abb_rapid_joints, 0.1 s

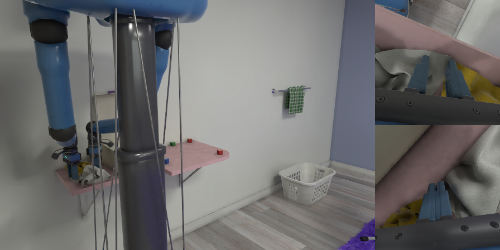R joints -28 13 67 0 -82 -31, 453 -15 32, -1 -1 -100, -86 50 0, 2. L joints -15 6 75 0 -81 -62, 448 115 20, 0 0 -100, 98 22 0, 30. Torso joints 824. Base. Camera -955 408 556, 79 -58 -21, -60 -80 -1
T_ROB_R: MoveAbsJ [-28.5,13.3,67.4,-0.4,-81.6,-31.3], vmax, fine, tool0;
T_ROB_R: g_MoveTo 2.0;
T_ROB_L: MoveAbsJ [-15.5,5.8,75.2,-0.3,-80.9,-61.9], vmax, fine, tool0;
T_ROB_L: g_MoveTo 30.3;
Set_torso [823.6];
Set_base [0.0,0.0,0.0];

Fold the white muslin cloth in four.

T_ROB_R: MoveAbsJ [-28.5,13.4,67.3,-0.4,-81.6,-31.3], vmax, fine, tool0;
T_ROB_R: g_MoveTo 3.0;
T_ROB_L: MoveAbsJ [-15.5,5.9,74.7,-0.2,-80.6,-61.9], vmax, fine, tool0;
Set_base [0.1,0.2,0.0];
